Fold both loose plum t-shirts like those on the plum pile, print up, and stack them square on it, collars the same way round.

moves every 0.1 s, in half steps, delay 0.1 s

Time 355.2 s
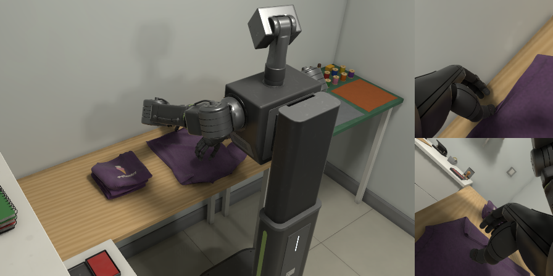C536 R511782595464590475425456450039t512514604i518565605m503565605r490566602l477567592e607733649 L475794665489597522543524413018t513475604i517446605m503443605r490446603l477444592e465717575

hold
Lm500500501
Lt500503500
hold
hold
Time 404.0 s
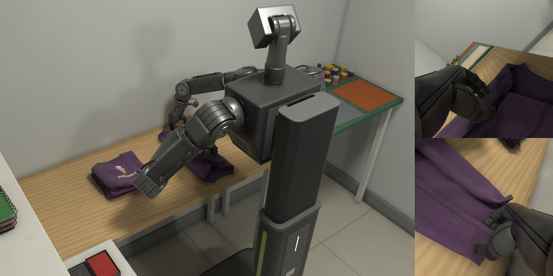C536 R484792660532593520421538451024t513521604i518558605m503558605r490558602l476560592e552716640 L515790604524596513416527453023t512479605i518443605m504443605r489442602l477440592e465747519

R499496494493500512500t500495500i500504500m500505500r500504500l500504500 L498494496493500512500t500505500i500495500m500495500r500495500l500495500
R500496496495500512500 L496492497493500512500
R498496496495500509500 L498494496
hold
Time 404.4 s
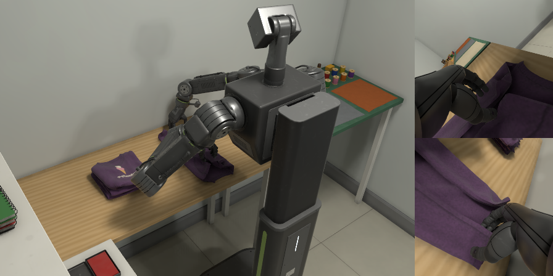C536 R483791659526595517419531450033t513517604i518562605m503563605r490562602l476564592e555717642 L514789604517598509414520452032t512483605i518438605m504438605r489438602l477436592e464746520

L501498497499500503500
hold
R504498498
hold
hold
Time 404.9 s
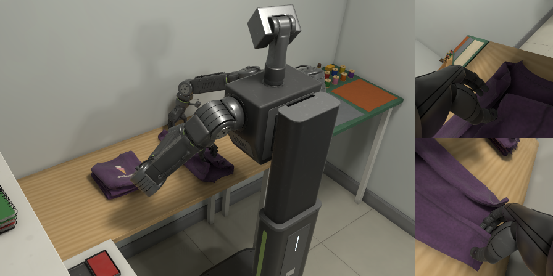C536 R483791659524596516419529450034t512516604i518562605m503563605r490563602l476564592e555717642 L514789603516598508414518452033t512483605i518438605m504438605r489437602l477435592e463745521

R497496495498500501500i500501500l500501500 L505492502
R491494491495498504500r500501500 L508486503500498500500l500501500
R488490488495498507500 L509480505
R489486487495500507500 L508478503501494502500
R494478487495506509500 L505476502501488502500
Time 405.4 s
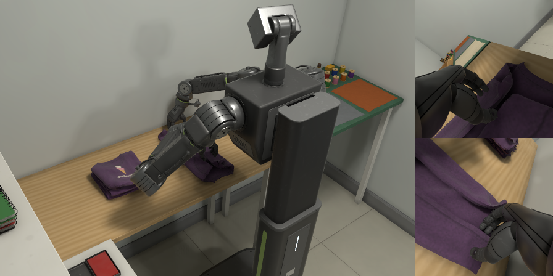C536 R482791658523596515419528449035t513516604i518563605m503563605r490563602l476565592e555717642 L515787604516598509414518452033t512484605i518438605m504438605r489437602l477435592e463745521

R501468488494512510500 L504476498501478502500
R509458487495518512500 L502474495500472500500l500499500
R516452483495520512500 L499476494500468500500
R523454482495522512500 L496480493500466500500
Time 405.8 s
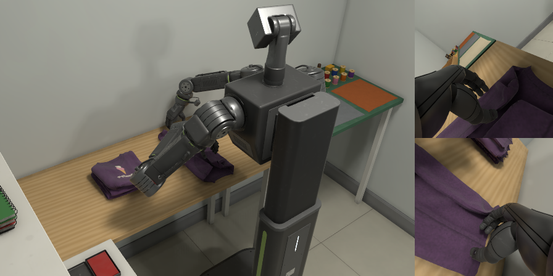C536 R480787656519598511415521452035t513516604i518563605m503563605r490564602l476565592e559716646 L515783604514598510419518444033t512484605i518438605m504438605r489437602l477436592e463745519

R528460480493522512500 L496484491500466500500
R540470476493526512500 L495490489500464500500
R553478472494528514500 L492494488500462500500
R576484463494530514500 L489498487500460500500e538522455
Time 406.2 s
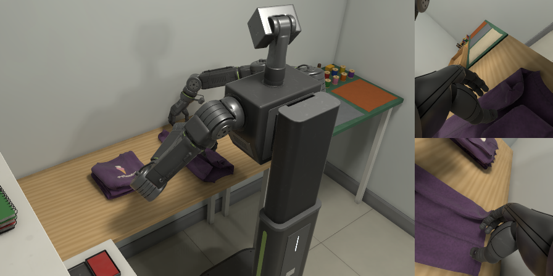C536 R484780653513599506408515463035t513516604i518563605m503563605r490564602l476565592e569713653 L514781603512598513431518430033t512484605i518438605m504438605r489437602l477435592e465746514

R593488454494532516500 L487498486500460500500t500501500m500499500e551530450
R610492447494532516500 L486500485500460500500e564534449
R618494440494532516500t500499500 L482500482501460502500e571534450
R616494437494532516500 L482500482501460502500e578534451
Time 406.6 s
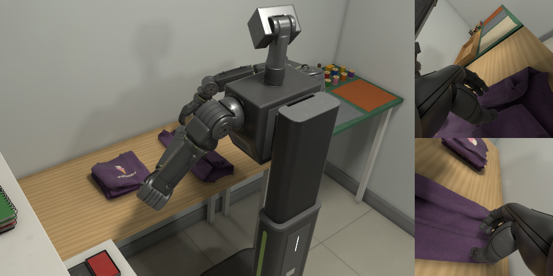C536 R494779648507600503403507477035t513516604i518563605m503563605r490564602l476565592e587712659 L512780602510598515445518418034t512484605i518438605m504437605r489437602l477435592e471749506

R612496437494534514500 L484500481499460503500i500499500r500499500e585532456
R603498437495534513500 L487500482498462501500e586530462
R595502438498532514500 L488502484498464501500e591526467
R586506438500532513500 L489504486500466500500e593526472
